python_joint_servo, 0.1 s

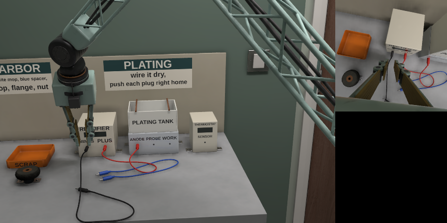R joints -25 39 89 -23 42 67, 895 300 105, 30 -15 -94, -45 -89 0, 24. Torso joints 22. Base. Camera -244 693 584, 80 -51 -32, -55 -84 -2
arm.servo_j([-0.429, 0.676, 1.559, -0.399, 0.726, 1.174])
arm.gripper.move(0.024)
torso.move(0.022)
base.move(0.000, 0.000, 0.000)

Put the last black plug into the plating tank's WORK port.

arm.servo_j([-0.473, 0.624, 1.671, -0.415, 0.664, 1.149])
